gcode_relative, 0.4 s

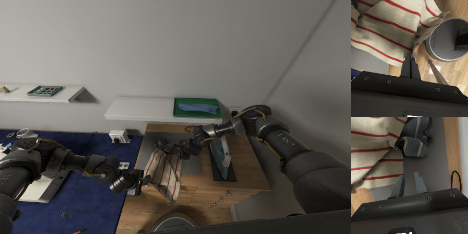R 510 -67 937, 39 25 -89, 92 -13 36, 27. L 351 146 909, 21 -29 -93, -95 15 -26, 2. Base. Head -5 45. Camera 131 -7 1644, 70 -6 -71, -9 -100 0

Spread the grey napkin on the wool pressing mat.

T1 G91 G1 X24.8 Y8.3 Z15.9 A2.4 B-5.9 C1.3 S33.1
T2 G91 G1 X0.0 Y0.0 Z0.0 A0.0 B0.0 C0.0 S2.9
